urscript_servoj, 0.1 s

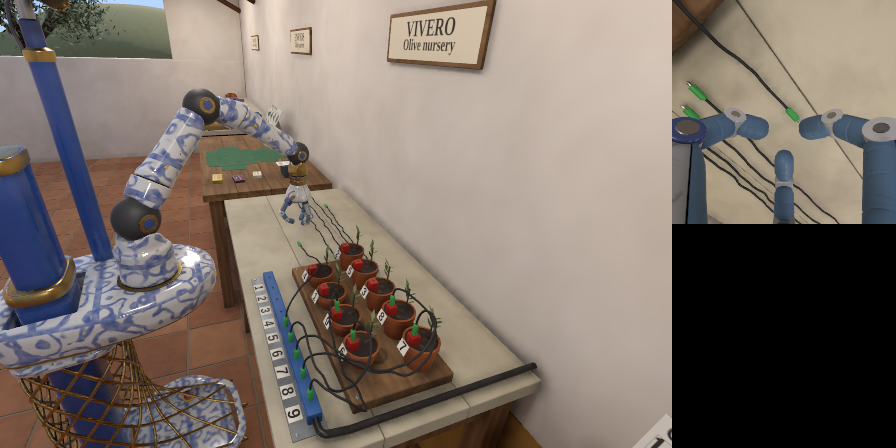R joints -31 38 -23 92 16 55 -104, 543 128 120, -1 -2 -100, -30 95 -1, 30, tips 0 -23 133, 20 12 133, -19 11 132. Torso joints 525. Base. Camera 143 -928 680, 41 79 -45, 89 -45 3
servoj([-0.5493, 0.6551, -0.4005, 1.6004, 0.2737, 0.9621, -1.8111])
rq_move(201)
set_thumb([0.000, -0.023, 0.133])
set_index([0.020, 0.012, 0.133])
set_middle([-0.019, 0.011, 0.132])
set_torso([0.525])
set_base([0.000, 0.000, 0.0000])

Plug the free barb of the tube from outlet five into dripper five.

servoj([-0.5474, 0.7559, -0.3393, 1.4807, 0.2697, 0.9653, -1.9020])
set_thumb([0.000, -0.023, 0.132])
set_middle([-0.020, 0.011, 0.133])
set_base([0.000, 0.000, -0.0004])
